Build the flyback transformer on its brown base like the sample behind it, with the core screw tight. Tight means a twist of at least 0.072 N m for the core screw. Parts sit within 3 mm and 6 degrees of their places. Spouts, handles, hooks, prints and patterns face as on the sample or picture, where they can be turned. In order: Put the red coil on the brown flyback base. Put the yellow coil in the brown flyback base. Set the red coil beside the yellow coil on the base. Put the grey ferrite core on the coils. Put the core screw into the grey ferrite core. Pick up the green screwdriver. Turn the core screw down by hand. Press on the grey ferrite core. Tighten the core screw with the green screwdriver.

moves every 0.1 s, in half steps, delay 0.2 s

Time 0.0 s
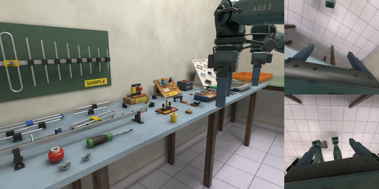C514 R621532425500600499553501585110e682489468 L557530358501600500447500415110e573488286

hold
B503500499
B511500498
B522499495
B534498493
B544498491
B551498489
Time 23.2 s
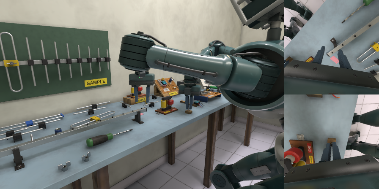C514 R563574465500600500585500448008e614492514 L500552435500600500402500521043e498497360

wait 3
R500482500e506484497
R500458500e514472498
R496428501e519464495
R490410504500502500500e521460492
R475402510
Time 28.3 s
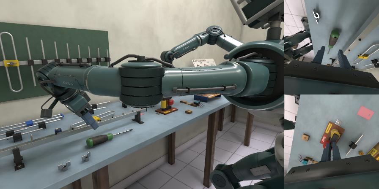C514 R534558476500600500406500534008e601473495 L456561386538586533435500576043e500514331

R502500502500560498500
L500502500
hold
R504500501500500500500
hold
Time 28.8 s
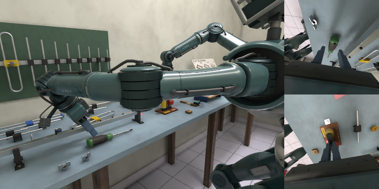C514 R534558477500600500437500578008e601471492 L455565385538586533435500576043e500515331

hold
hold
hold
R502500502502498498510
R502500502502498498507
hold
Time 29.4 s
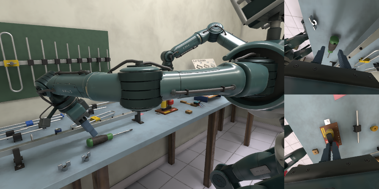C514 R534558477500600500438500578012e601471492 L455565385538586533435500576043e500515331

hold
R500500500500476500500 L505502505
R500500500500432500500 L514506514
R500502500500402500500 L517518519
R500502500500392500500 L515536518e501504496
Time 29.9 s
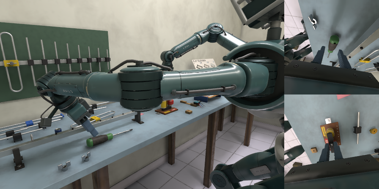C514 R534558477500600500421500561015e601472494 L457565387538586532435500576043e500515331

R500502500500390498500 L512542512
R500502500500392498500 L507536507
R500500500500392500500 L500526502500500500460
R500500500500390500500 L498514500500500500460
R500500500500390500500e502518514 L500504500500500500461
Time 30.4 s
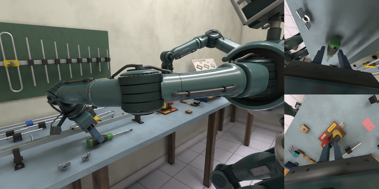C514 R534558477500600500406500465015e602480500 L459574390538586532435500576039e500517331

R500500500500390498500
R500500500500390498500
R500502500500392500500
R500502500498392500500
R500500500500390500500e501516508
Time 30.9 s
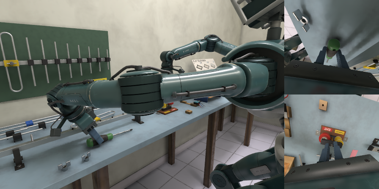C514 R534558477500600500482500402015e602486504 L459574390538586533435500576033e500517331

R500500502500390500500
R500500500500392498500
R500500500500392498500 L500492500
R500500498500392500500 L500474500
R500500500500390500500e501510504 L500444502498500502500
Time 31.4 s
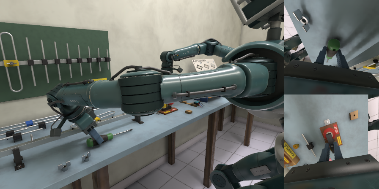C514 R534558477500600500574500433015e602491506 L459574390539586532435500576033e500517331

R500500500500392500500 L503418506497504505500
R500500500500392500500 L510406511493512509500
R500500500500392498500 L513408516488518516500
R500500500500392498500 L516416522487522520500e496460515
R500500500500390500500 L518424525485524521500e499456518
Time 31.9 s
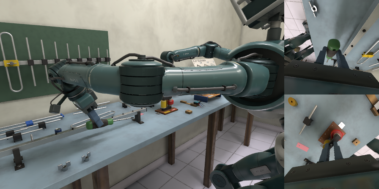C514 R534558477500600500596500529015e602495508 L461554391534591524442500581033e501510331

R502500502500392500500 L521434527486524523500
R500500500500390498500e500508502 L521440531488526524500
R500500500500390498500 L522446533490526524500
R500500500500390500500 L524450535490524524500
R500500500500416500485 L524456537492524524500
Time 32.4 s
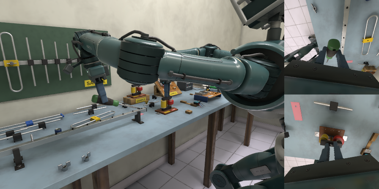C514 R534558477500600500525500597015e602498509 L467536399515599506462500593033e500500336

L524458537492526526500
R500500500500518500500 L524462537494524527500
R500500502500570500500e502486498 L525464539496524527500
R500500502500600500500 L523466541496524525500
R500500502502610500500 L523466541498524525500
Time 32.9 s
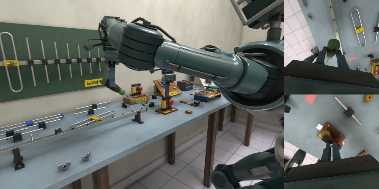C514 R534558476500600499512501599007e602498509 L473525409490600499485500599033e500494341

R500500502502612500500 L525468540498526527500
R500502502502612502500 L525470540501526528500e507474515
R501502504500612502500 L525470542503524528500
R501502504500610500500e501482496 L525472542502524526500
R501502504500612500500 L525474542504526526500
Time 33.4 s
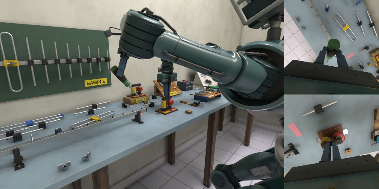C514 R534558476499600500591501541007e602496508 L480517420465594503508500600033e502487346

R501502504502612500500 L528474544506526525500
R503502504502612500500 L528476544507524527500
R503502504502612500500 L528478544507524527500
R503502504500612500500e501480492 L528480546508524525500
R503502504500612500500 L528482544510524525500
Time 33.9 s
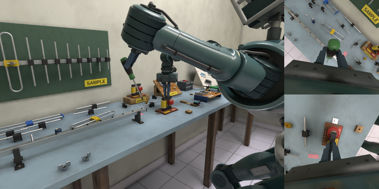C514 R534558476499600500582500443007e602492507 L487510431445582518531500595033e502484350

R505502503502612498500 L530484544512526524500
R505502503502612498500 L530484546514526524500
R504502501502612498500 L535486551514524524500e502492514
R504502501500610500500 L540488556514522522500
R504502501500610500500e500474488 L541490552511518516500
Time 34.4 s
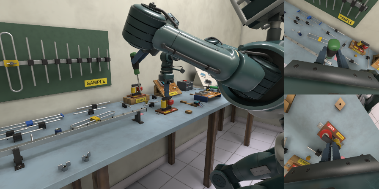C514 R534558477500600500491500400007e602487504 L495506444434564540552500585033e503483353

R504502501500612498500 L533494543506510509500
R504502499500612498500 L523496529503504504500
R504502499500610498500
R504502499500610498500
R504502499500612498500
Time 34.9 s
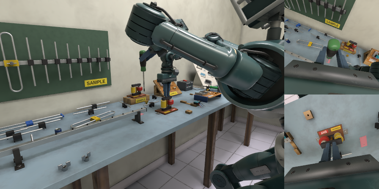C514 R534558477499600500410499457007e602481501 L502504454433556549559500581033e504481360

R502502498500612500500e496470474
R502502498500612500500
R502502498500610500500
R502502498500610500500
R502502498500586498500
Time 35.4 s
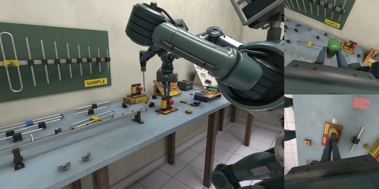C514 R534558477499600500417500556007e601473495 L502505453433556549559500581033e504481360

R500502498500542498500
R500502500500510500500
hold
hold
R500502500500498500510
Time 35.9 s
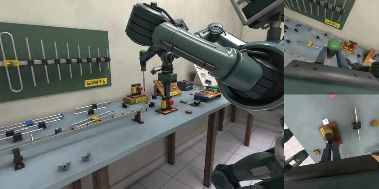C514 R534558477500600500445500584007e601471492 L502504453433556549559500581033e504481360

R500502498500498500508
R500502500
hold
R500500500500476500500
R500498500500432500500
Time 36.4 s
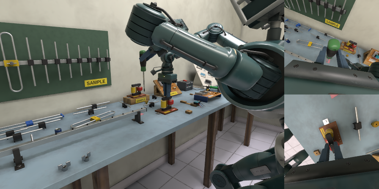C514 R534558477500600500445500583015e601471492 L502505453433556549559500581033e504481360

R500498500500400500500
R500500502500390500500
R500500500500388498500
R500500500500388498500
R500500500500390500500
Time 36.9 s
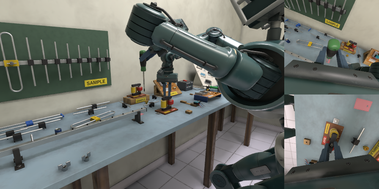C514 R534558477500600500401500513015e602477498 L502505453433556549559500581033e504481360

R500500500500390500500e503520516
R500500500500388500500
R500500500500390500500
R500502500500390498500
R500500500500390498500e499518508
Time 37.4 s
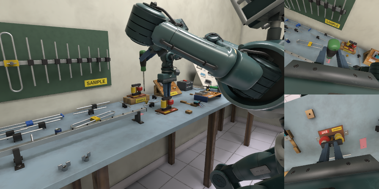C514 R534558477500600500439500421015e602484503 L502505453433556549559500581033e504481360

R500500500500388500500
R500500500500388500500
R500500500500388500500
R500500500500390498500
R500500500500390498500e499512504
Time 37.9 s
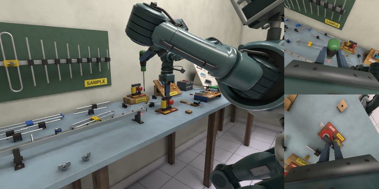C514 R534558477500600500538500407015e602489506 L502505453433556549559500581033e504481360

R500500500500388500500
R500500500500390500500
R500500500500390498500
R498500500500388498500
R500500500500390500500e501510504
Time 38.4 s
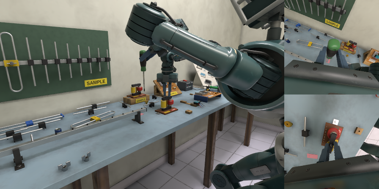C514 R534558477500600500599500485015e602494507 L502505453433556549559500581033e504481360

R500500502500390500500
R500500500500390498500
R500500500500388498500
R500500500500388500500
R500500500500390500500e500508502
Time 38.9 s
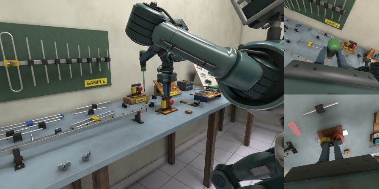C514 R534558477500600500563500578015e602497508 L502505453433556549559500581033e504481360

R500500500500388498500
R500500500500414498485
R500500500500462500500
R500500500500516500500
R500500502500570500500
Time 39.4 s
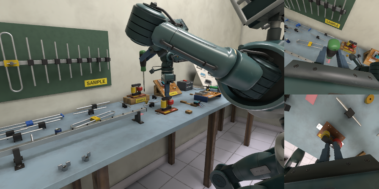C514 R534558476500600500488500599009e602500509 L502505453433556549559500581033e504481360

R500500502500602500500e502486498
R500500502502610502500
R500500502502612502500
R500500502500612500500
R500500502500614500500e501482496
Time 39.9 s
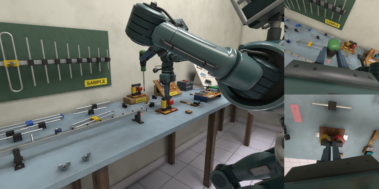C514 R534558476500600500566500575008e602497508 L502504453433556549559500581033e504481360

R501500504500614500500
R501502504502614500500
R501502504502614500500
R503502504502614500500
R503502504500614500500e503478493
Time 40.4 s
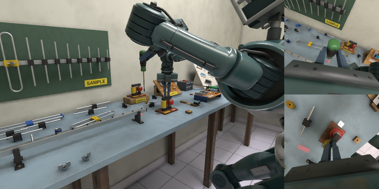C514 R534558476500600500598500481008e602494507 L502505453433556549559500581033e504481360

R503502504500612500500
R503502504502614500500
R503502504502612500500
R504502501502612500500
R504502501500614498500
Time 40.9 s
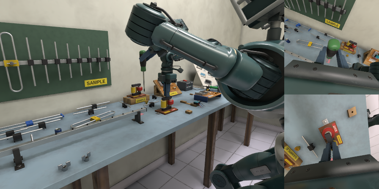C514 R534558476499600500533500406008e602489506 L502505453433556549559500581033e504481360

R504502501500614498500e498476488
R504502501500612498500
R504502501502614500500
R504502499502612498500
R504502499500612498500
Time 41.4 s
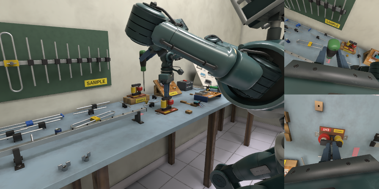C514 R534558477499600500435499424008e602484503 L502505453433556549559500581033e504481360

R504502499500612500500e499474482
R504502499500614500500
R502502500500612500500
R502502500500612498500
R502502498500612500500
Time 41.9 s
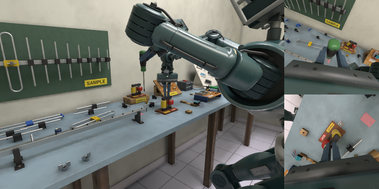C514 R534558477499600500401499517008e602477499 L502505453433556549559500581033e504481360

R502502498500610500500e495470472
R502502500500586500500
R500502500500542500500
hold
hold
